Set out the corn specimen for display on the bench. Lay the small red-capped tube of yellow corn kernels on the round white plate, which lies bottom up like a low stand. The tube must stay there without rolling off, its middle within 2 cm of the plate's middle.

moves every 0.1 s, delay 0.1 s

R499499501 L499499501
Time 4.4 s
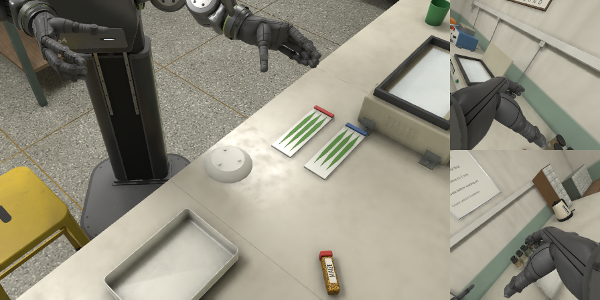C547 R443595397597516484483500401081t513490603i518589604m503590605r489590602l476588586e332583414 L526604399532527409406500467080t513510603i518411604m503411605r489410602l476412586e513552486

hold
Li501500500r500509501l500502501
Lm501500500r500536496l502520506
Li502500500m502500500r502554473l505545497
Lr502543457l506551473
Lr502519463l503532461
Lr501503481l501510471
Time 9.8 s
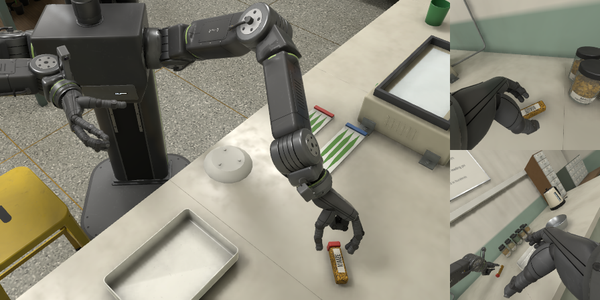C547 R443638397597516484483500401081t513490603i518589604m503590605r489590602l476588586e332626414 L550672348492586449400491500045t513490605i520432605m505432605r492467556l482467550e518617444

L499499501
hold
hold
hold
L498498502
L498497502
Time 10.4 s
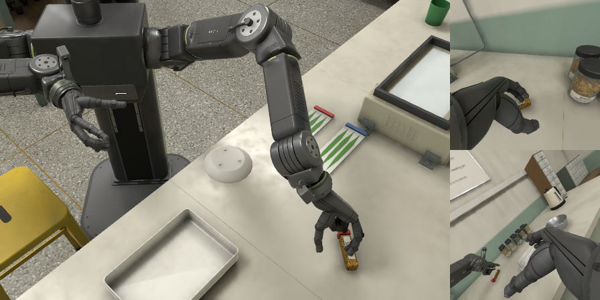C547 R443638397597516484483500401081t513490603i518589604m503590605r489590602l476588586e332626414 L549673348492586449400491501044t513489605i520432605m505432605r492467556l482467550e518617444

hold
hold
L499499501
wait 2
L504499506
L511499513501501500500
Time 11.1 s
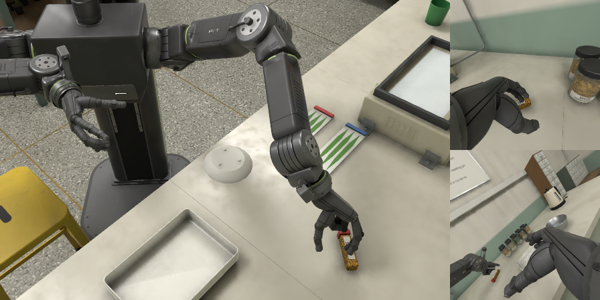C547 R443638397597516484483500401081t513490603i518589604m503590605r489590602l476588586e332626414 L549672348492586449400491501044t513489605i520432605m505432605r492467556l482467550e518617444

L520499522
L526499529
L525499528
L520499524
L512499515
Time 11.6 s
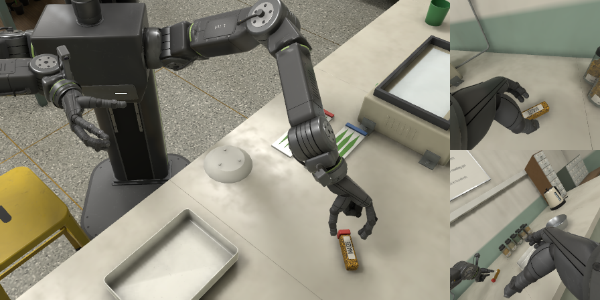C547 R443638397597516484483500401081t513490603i518589604m503590605r489590602l476588586e332626414 L559672357491586450400491501044t513489605i520432605m505432605r492467556l482467550e523617452

hold
hold
hold
hold
L498508496
L496518491
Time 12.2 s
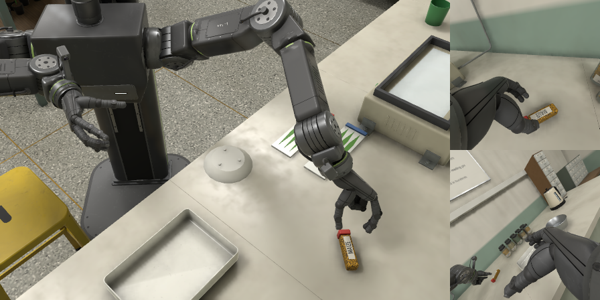C547 R443638397597516484483500401081t513490603i518589604m503590605r489590602l476588586e332626414 L561672360491586450400491501044t513489605i520432605m505432605r492467556l482467550e525618455

L496525487
L495525487t500497500i500503500m500503500
L497519490t500495500i500505500m500505500
L497512494i500505500m500505500
L498505497t500496500i500505500m500505500
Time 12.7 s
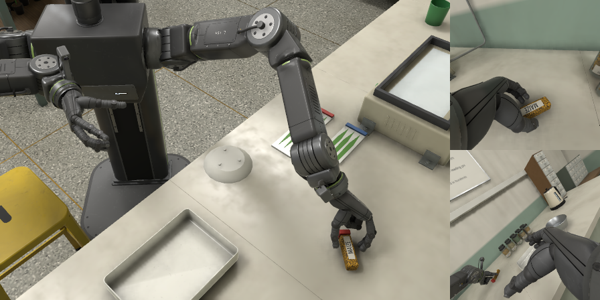C547 R443638397597516484483500401081t513490603i518589604m503590605r489590602l476588586e332626414 L560682354491586450400491501037t513486605i520436605m505436605r492467556l482467550e523621449

Lt500496500i500505500m500505500
L499499500t500496500i500505500m500505500
L499499501t500496500i500505500m500505500
Lt500495500i500505500m500505500
Lt500495500i500505500m500505500
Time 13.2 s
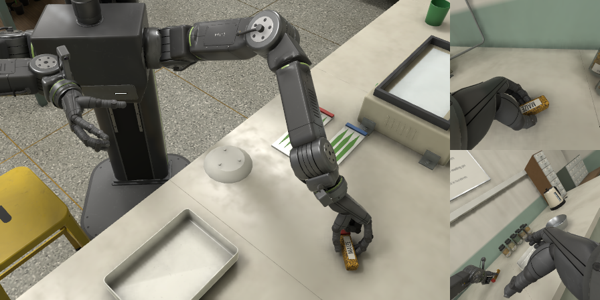C547 R443638397597516484483500401081t513490603i518589604m503590605r489590602l476588586e332626414 L560683354491586450400491501024t513480605i520443605m505443605r492467556l482467550e523622447

Lt499495500i500505500m500505500
Lt500499500i500502500m500501500
Lt500493498i500503499m500503498l500500499
L499498501t501487496i499505498m500505497r500500498l500500498
L499494501t501483495i499507498m500507497r500500497
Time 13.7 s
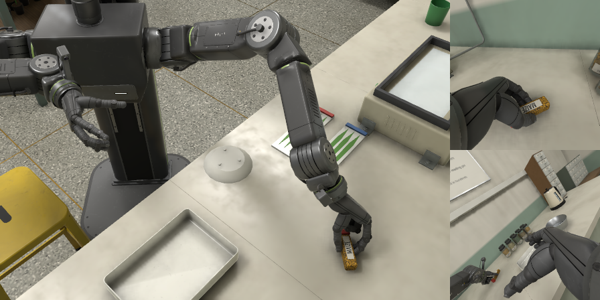C547 R443638397597516484483500401081t513490603i518589604m503590605r489590602l476588586e332626414 L560683354491586450400491501019t513478605i520446606m505446605r492467555l482467550e523622447

L498487502t501485495l501500498
L496478504500504499500i499508497m499508497r500500498l501500498
L493470507500508499500r500500498
L487465514500514500500r500500498l500500498
L480462521500519500500
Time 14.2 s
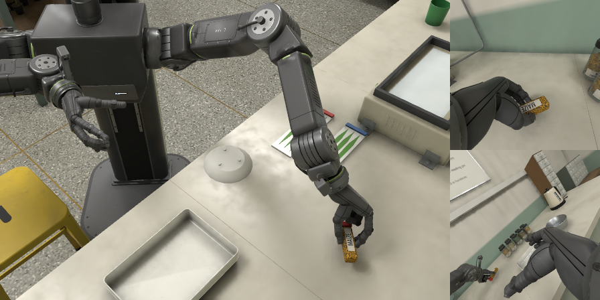C547 R443638397597516484483500401081t513490603i518589604m503590605r489590602l476588586e332626414 L558676355489586451401492507017t513477604i520447605m505446605r492467552l483467547e524620450

L472465530500523500500t502485496r500500498l500500498e520499550
L464471537500525500500
L459479541500526501500
L456485543500527501500r500499498l500499498
L454490544500527500500
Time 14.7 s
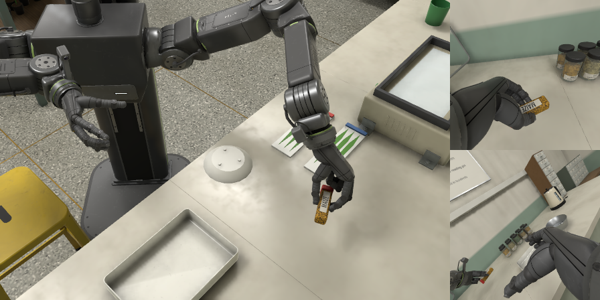C547 R443638397597516484484500401081t513490603i518589604m503590605r489590602l476588586e332626414 L545663369473586457409491540017t513477604i520447605m505447605r492467549l482467545e532619471

L453494545500528500500
L452498544501528500500e511532540
L452501544501528500500i499508498r500499499l500499500e502513538
L452503544501527500500
L453504545501527501500
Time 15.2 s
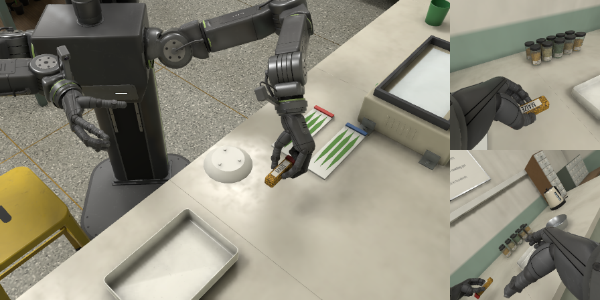C547 R443638397597516484484500401081t513490603i518589604m503590605r489590602l476588586e331626414 L525662388459586470432492572017t513477604i520447605m505447605r492466547l482465543e538632491

L454507546501527501500
L456509545501527501500r499499500
L459512542501525500500
L462513537501523500500
L470514529501519500500
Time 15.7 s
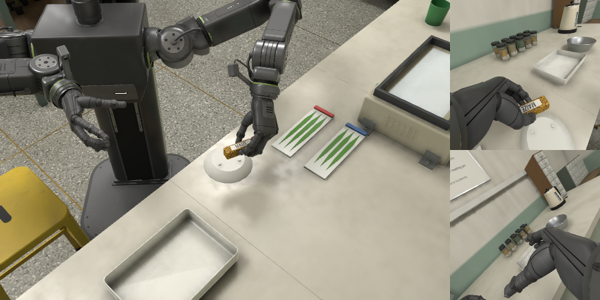C547 R443638397597516484484500401081t513490603i518589604m503590605r489590602l476588586e332626414 L506665407451587488464492593017t513477604i520447605m505447605r491465547l482465543e534630507

L478513521501515501500
L487509513
hold
hold
hold
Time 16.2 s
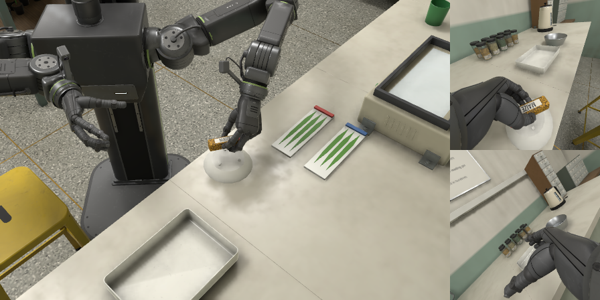C547 R443638397597516484483500401081t513490603i518589604m503590605r489590602l476588586e332626414 L499670414449586497479491597017t513477604i520447605m505447605r491465547l482465543e533632512

hold
L501507499500501500500
L503514498
L503519498
L502518499
L500514501
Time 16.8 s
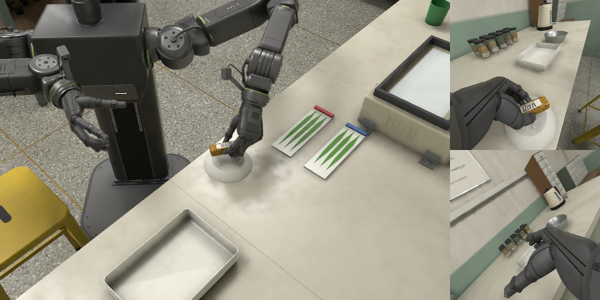C547 R443638397597516484483500401081t513490603i518589604m503590605r489590602l476588586e332626414 L500675413449586498480491598017t513477604i520447605m505447605r491465547l482465543e534632511

L499510501t501489497i499506498m500505498
L499506501t500496499i500502499m500502499
L499503501t500501500i500499500m500499500
Lt500501500i500499500m500499500
Lt500502500i500498500m500498500
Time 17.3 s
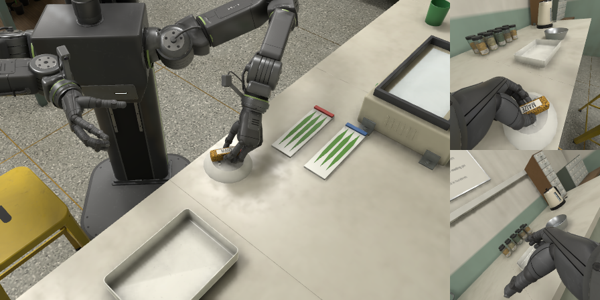C547 R443638397597516484483500401081t513490603i518589604m503590605r489590602l476588586e332626414 L500678413449586498480491598020t513478604i520446605m505446605r491465547l482465543e534632511

Lt500502500i500497500m500498500
Lt500505500i500493500m500494500r500500501l500501501
Lt500510500i500489500m500489500r500502503l500500502
Lt500508500i500490500m500490500r500501505l500501503
Lr500501503l501502503
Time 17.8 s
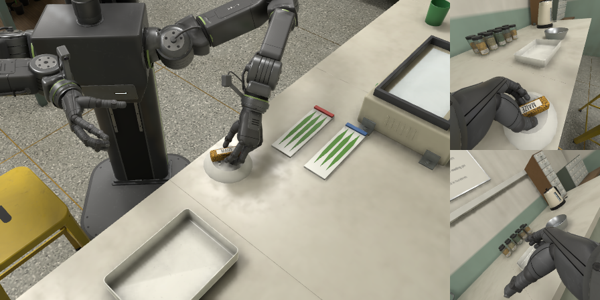C547 R443638397597516484483500401081t513490603i518589604m503590605r489590602l476588586e332626414 L500678413449586498480491598036t513486604i520436605m505437605r491466549l481465545e534632511

Lm501496500r500500502l501502504
Li499500500r500500502
L500495501t500506500i500495500m501492500l500500503
L501489501t500511500i500489500m500489500r500500502
L505479501t500514500i500486500m500487500r500500502
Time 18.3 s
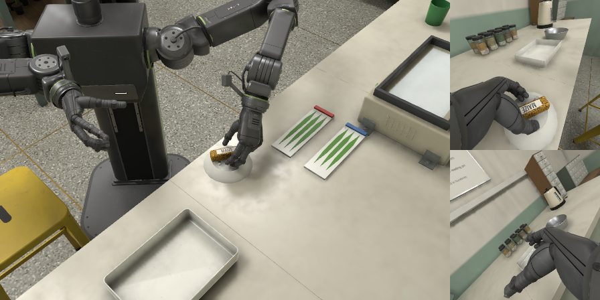C547 R443638397597516484483500401081t513490603i518589604m503590605r489590602l476588586e332626414 L500678413449586498480491598050t513491604i520430605m506428605r491466553l482467549e534632511

L508471501
L514462502
L519455502
L522454502
L522457502
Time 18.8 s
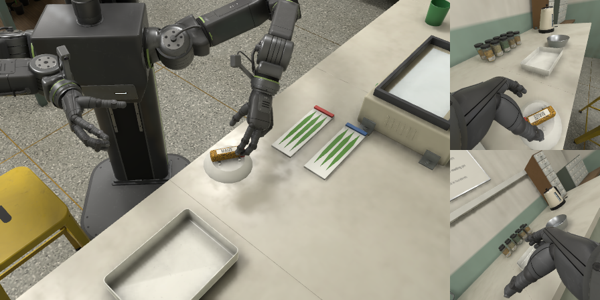C547 R443638397597516484483500401081t513490603i518589604m503590605r489590602l476588586e332626414 L506663414449586497480491598073t513504604i520418605m506418605r491466555l482467550e533633512

L519466502
L516474502
L510484501
hold
L500497501
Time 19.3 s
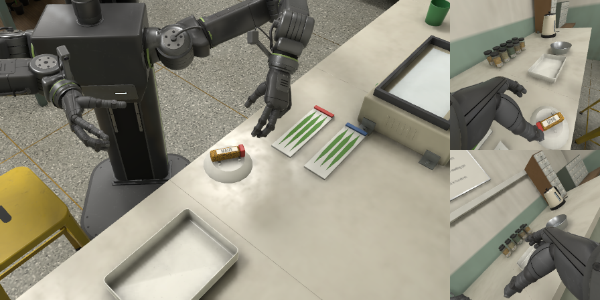C547 R443638397597516484483500401081t513490603i518589604m503590605r489590602l476588586e332626414 L513651414449586498480491598073t513504604i520418605m506418605r491466555l482467550e534634510

hold
hold
L499499501
hold
hold
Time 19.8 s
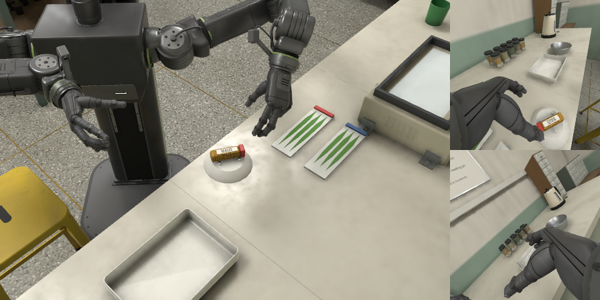C547 R443638397597516484483500401081t513490603i518589604m503590605r489590602l476588586e332626414 L513651414449586498480491598073t513504604i520418605m506418605r491466555l482467550e534634510

hold
hold
hold
hold
hold
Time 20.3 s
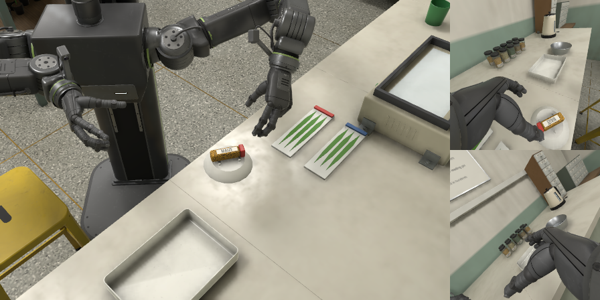C547 R443638397597516484483500401081t513490603i518589604m503590605r489590602l476588586e332626414 L513651414449586498480491598073t513504604i520418605m506418605r491466555l482467550e534634510

done
